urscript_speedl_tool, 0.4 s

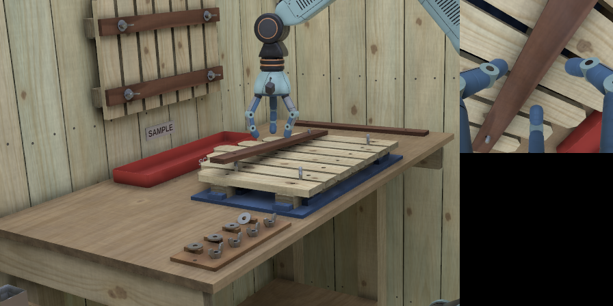R 84 358 1656, -5 100 -5, -80 -1 60, 70, tips 0 -43 147, 38 21 147, -37 21 146. Base. Camera 467, -1 24 97, 100 6 0

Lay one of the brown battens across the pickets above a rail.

speedl(in_tool([0.001, -0.001, 0.057, 0.00, 0.00, 0.00]), a=5)
rq_move(129)
set_thumb([0.000, 0.000, 0.000])
set_index([0.000, 0.000, 0.000])
set_middle([0.000, 0.000, 0.000])
set_base([0.000, 0.000, 0.000])
